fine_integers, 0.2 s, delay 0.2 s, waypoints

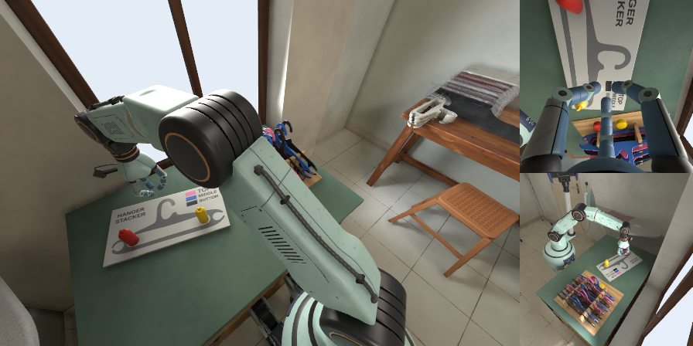R 544 218 169, 0 -2 -100, 72 -69 1, 19, tips 0 -18 147, 15 9 146, -15 9 146. Base. Camera 40 165 668, 52 -40 -75, -61 -80 0
54445,21847,16943,28761,12228,-144,1935,0,-1775,14651,1525,875,14649,-1533,884,14642,0,0,0

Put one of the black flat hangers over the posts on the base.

54513,21669,16959,28782,12223,-134,1962,0,-1777,14674,1587,860,14685,-1595,948,14646,0,-1590,0
